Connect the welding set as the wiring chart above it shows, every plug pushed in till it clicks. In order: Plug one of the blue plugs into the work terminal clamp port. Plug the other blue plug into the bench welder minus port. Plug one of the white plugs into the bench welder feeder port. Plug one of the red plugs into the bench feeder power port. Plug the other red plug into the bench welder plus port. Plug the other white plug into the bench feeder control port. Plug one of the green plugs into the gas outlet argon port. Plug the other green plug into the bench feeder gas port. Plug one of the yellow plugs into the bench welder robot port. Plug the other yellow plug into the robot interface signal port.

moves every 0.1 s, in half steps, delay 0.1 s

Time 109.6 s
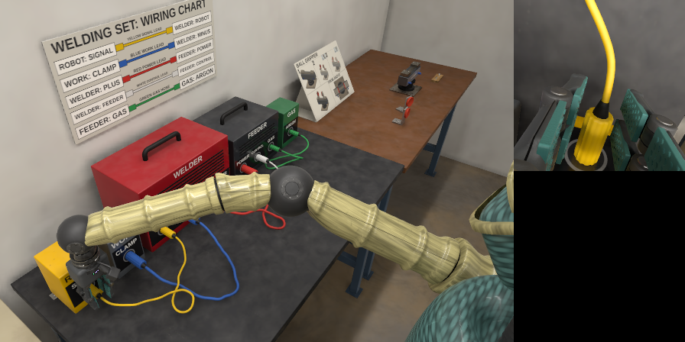C537 R399714410493600505440500420034e521641425

R525430482
R539420471
R551422463e540426514
R562430456500498500540e543426518
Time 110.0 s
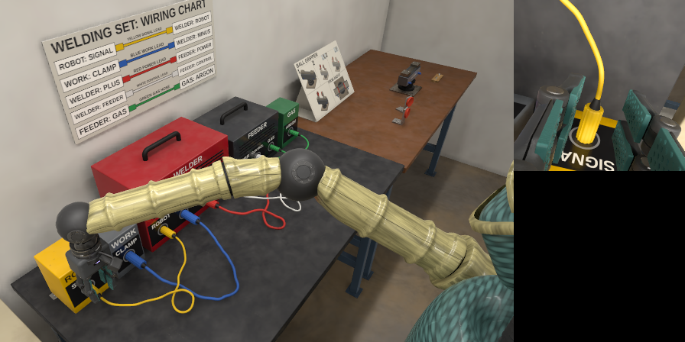C537 R405699405492600506440500420038e525630425

R569442451500498498540e548428514
R571450448500500498540e547432510
R563462452500500498538e540444508
R551474463
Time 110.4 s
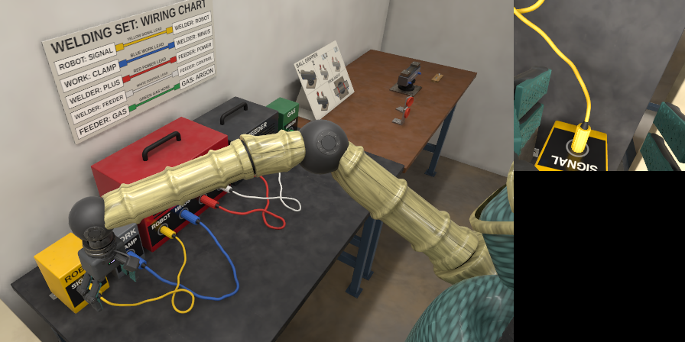C537 R420687395492599506441500419093e536614429

R535486474
R523490483
R512496491
R504498497
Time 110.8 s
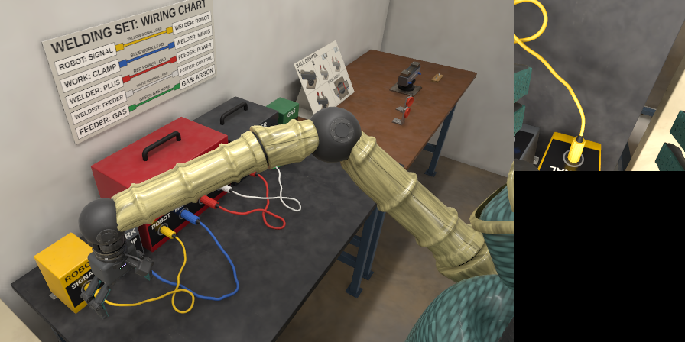C537 R427684389493600506441501419112e541606429

hold
hold
hold
hold
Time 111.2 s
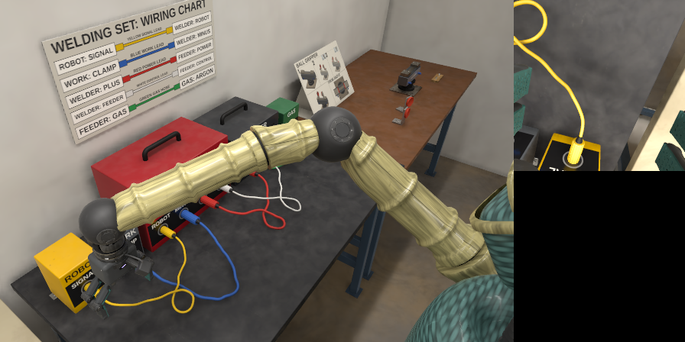C537 R427684389493600506441501419112e541606429

hold
hold
hold
hold
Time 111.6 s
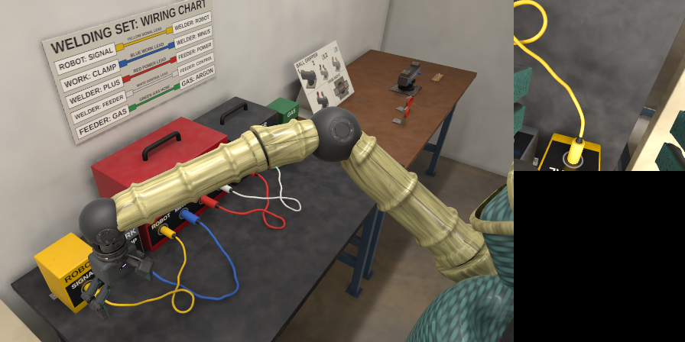C537 R427684389493600506441501419112e541606429

hold
hold
hold
hold
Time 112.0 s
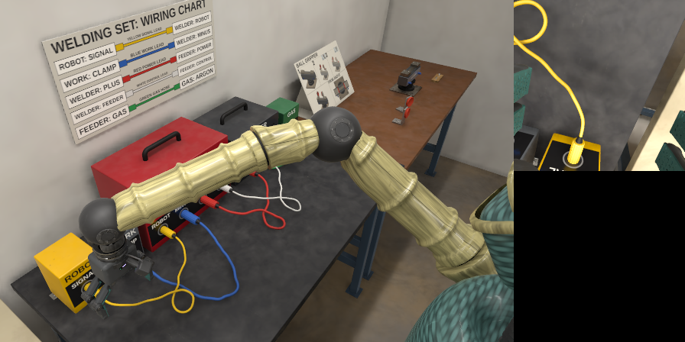C537 R427684389493600506441501419112e541606429

done
